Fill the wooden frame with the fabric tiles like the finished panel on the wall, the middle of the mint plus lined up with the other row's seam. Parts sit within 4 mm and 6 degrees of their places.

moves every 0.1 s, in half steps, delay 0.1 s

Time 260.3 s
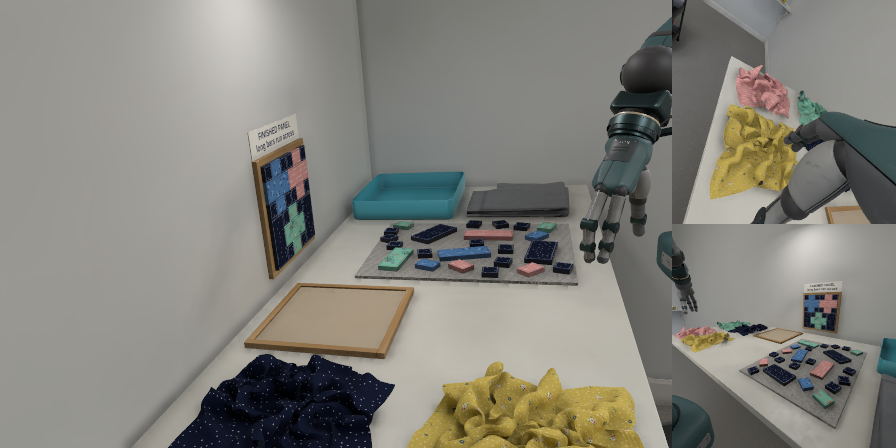C518 R589575431501600499424500435096t515488623i521606624m504606625e673505510

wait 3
Re499490498
R500502500e498482497
Re495478496
Re495478496
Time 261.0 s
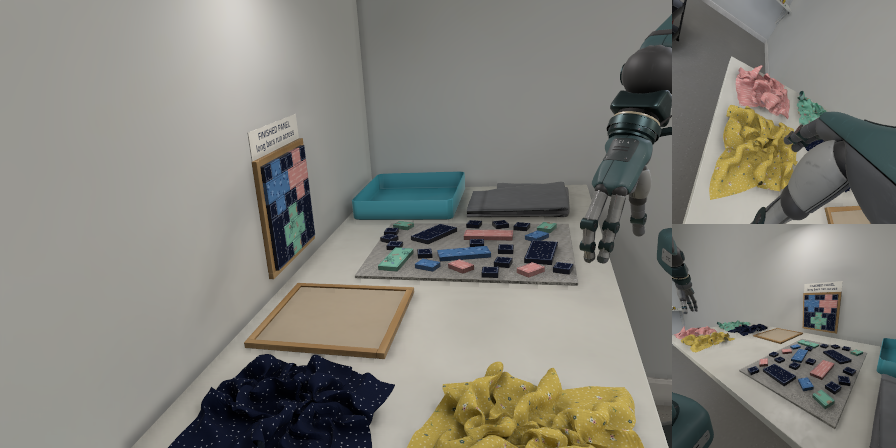C518 R589575431501600499424500435096t515488623i521606624m504606625e673502509

Re494474495
Re494468495
Re492464493
Re491462492
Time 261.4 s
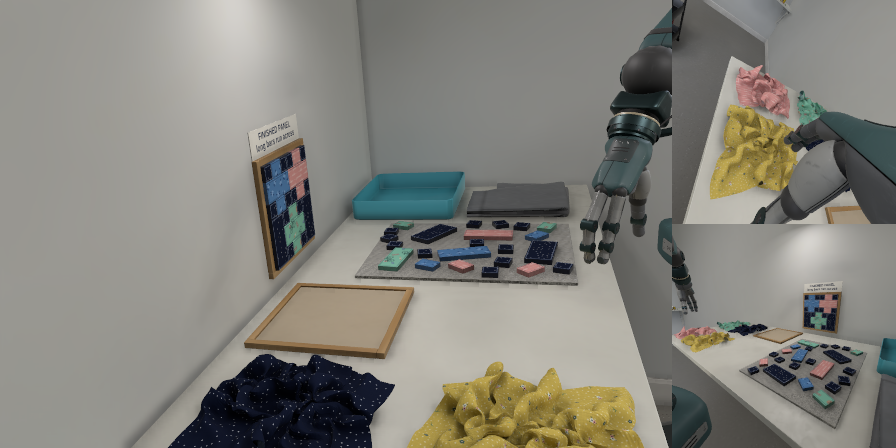C518 R589575431501600500424500435096t515488623i521606624m504606625e671496508

Re490462490
Re487462490
Re487462490
Re487462490
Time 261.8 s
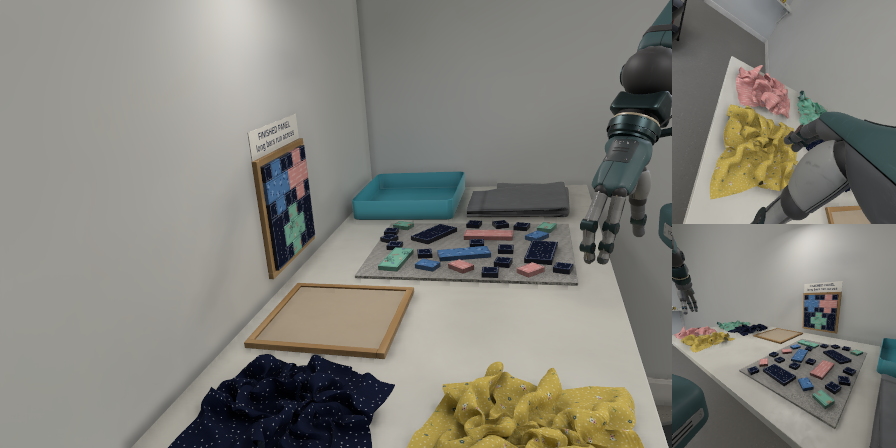C518 R589575431501600500424500435096t515488623i521606624m504606625e669488506

Re486462488
Re485462487
Re485462487
Re483462485
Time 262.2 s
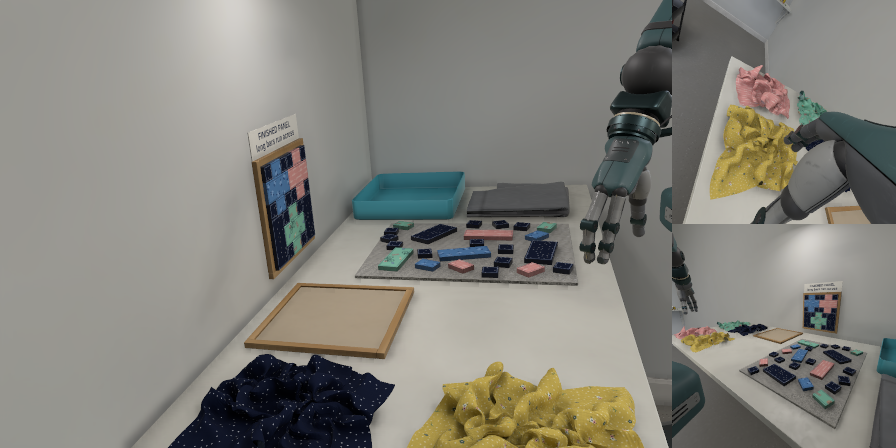C518 R589575431501600500424500435096t515488623i521606624m504606625e666480504

Re483462485
Re482462483
Re482462483
Re481464485
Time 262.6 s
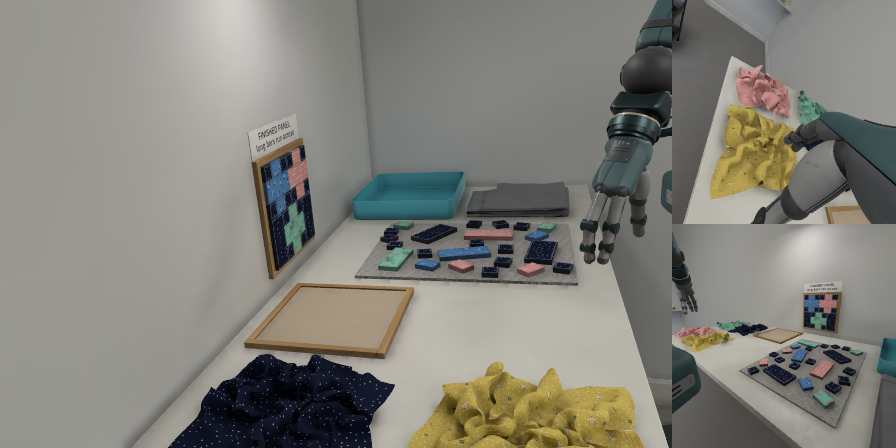C518 R589575431501600499424500435096t515488623i521606624m504606625e662472500

Re482466483
Re485472487
R500498500e487478490
Re491484492
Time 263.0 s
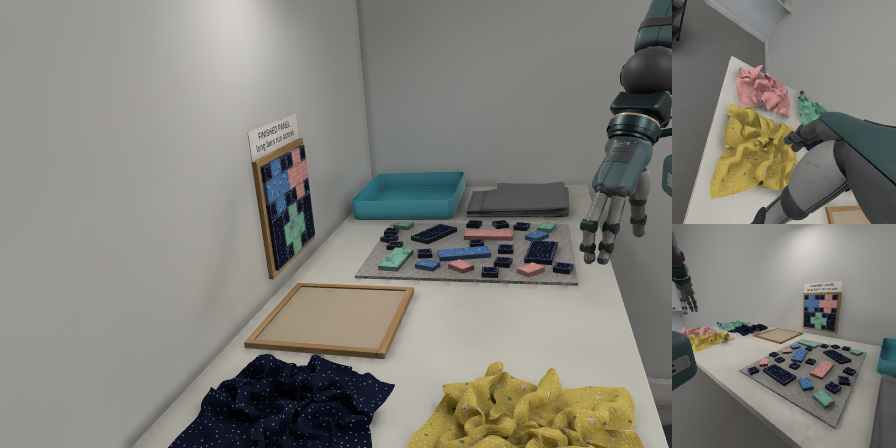C518 R589575431501600499424500435096t515488623i521606624m504606625e659467497

hold
Re495492496
hold
hold
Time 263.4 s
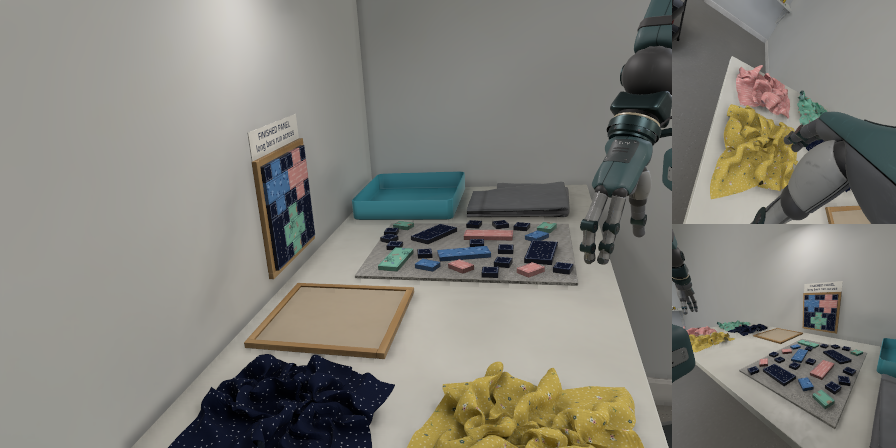C518 R589575431500600499424500435096t515488623i521606624m504606625e658465496

hold
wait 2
Ri499500500m500493500
Ri497500500m500467494
Ri495500500m501445473
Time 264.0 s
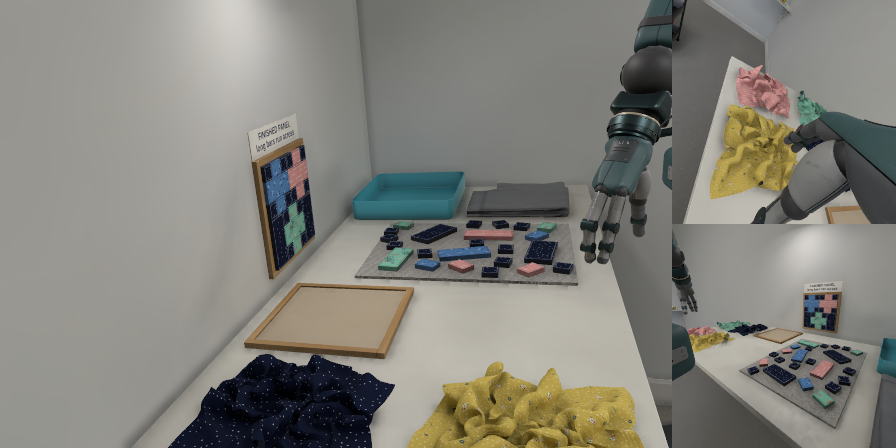C518 R589575431501600499424500435096t515488623i520606624m504594625e658465497

Ri495500500m502449457
Rm502472461
hold
Rm501497491
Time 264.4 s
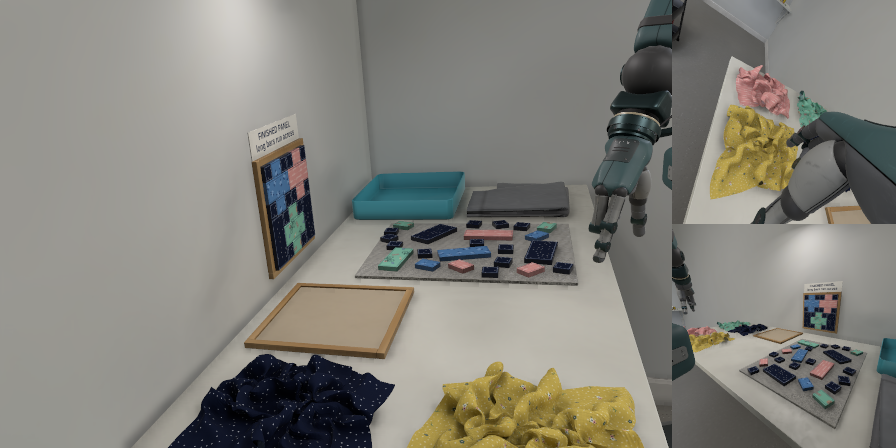C518 R589575431501600499424500435072t515488623i515605624m506544580e658465497

Rm500499494
hold
hold
hold
